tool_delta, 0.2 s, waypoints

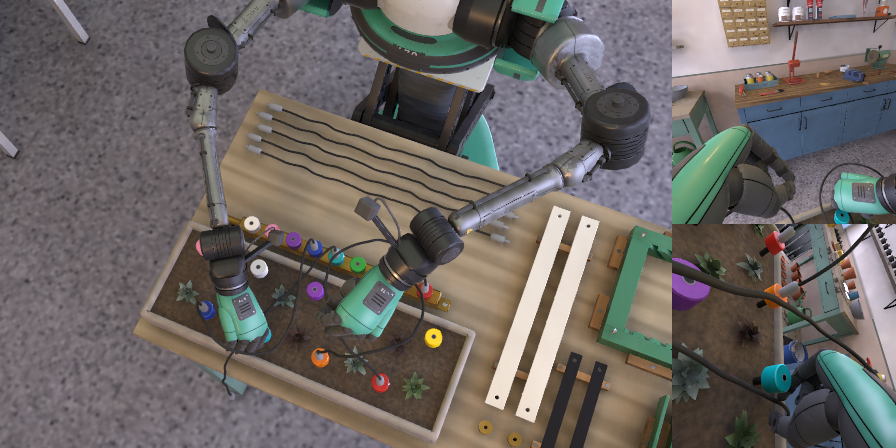R -260 1322 292, -32 93 -20, 55 1 -84, 5, tips 15 32 124, 16 62 125, 7 44 74, -9 40 66, -21 39 60. L -94 1086 276, -59 80 7, 38 21 90, 0, tips 14 -41 123, 18 -52 125, 6 -44 68, -10 -42 61, -22 -40 55. Base. Camera 1413, -6 93 36, 100 7 0

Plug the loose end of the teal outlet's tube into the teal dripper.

R500500500500500500495t500504500i500497500m500500499l500501499 Lt500496499i500503499m500500501r500500500l500500500 B500500500
